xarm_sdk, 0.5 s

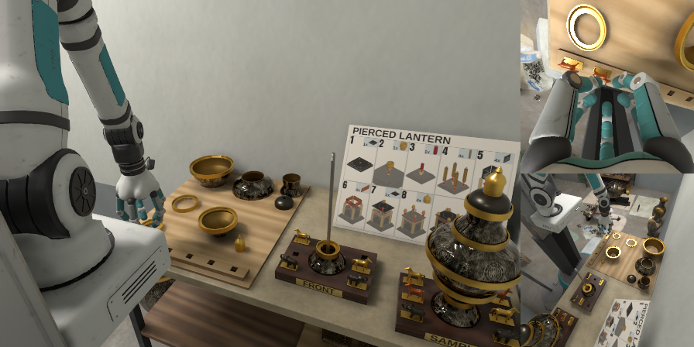R 378 151 106, -1 -1 -100, -60 -80 1, 36, tips 0 -26 147, 25 -8 147, 15 21 147, -16 21 147, -25 -8 147. Base. Camera -187 -435 641, 80 36 -48, 38 -92 -5
arm.set_servo_cartesian([377.6, 150.8, 105.9, 179.4, 0.1, -36.7])
arm.set_gripper_position(193)
arm.move_thumb(0.0, -26.2, 146.5)
arm.move_index(24.7, -7.8, 146.9)
arm.move_middle(15.4, 20.6, 146.5)
arm.move_ring(-15.5, 20.7, 146.6)
arm.move_little(-25.0, -7.9, 146.5)
base.move(0.0, 0.0, 0.0)

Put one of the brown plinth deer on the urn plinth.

arm.set_servo_cartesian([378.7, 150.7, 102.0, 179.7, 0.2, -36.8])
arm.set_gripper_position(191)
arm.move_thumb(0.0, -25.6, 146.4)
arm.move_index(24.6, -7.8, 146.9)
arm.move_middle(15.5, 20.7, 146.5)
arm.move_ring(-15.7, 20.8, 146.6)
arm.move_little(-25.1, -7.8, 146.5)
base.move(-0.1, 0.2, 0.0)
